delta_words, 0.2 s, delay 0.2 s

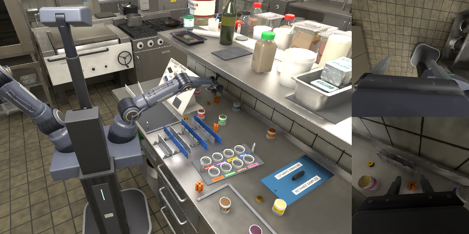R 310 900 1577, 33 65 68, 90 0 -43, 50. L -894 754 1123, 0 100 1, 85 0 52, 110. Base. Camera 1009, 0 59 81, 100 0 0

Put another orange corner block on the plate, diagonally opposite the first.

R down 6 tipaway 0 L right 0 tipaway 0 B500500500
